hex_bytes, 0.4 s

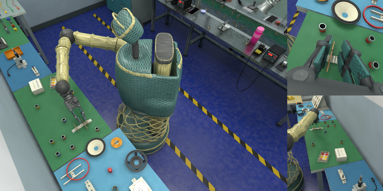R -397 1099 606, 42 73 -54, -79 0 -61, 24. Camera 1987, 1 81 59, 100 -1 0

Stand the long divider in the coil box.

7807FE8AA800800800C96
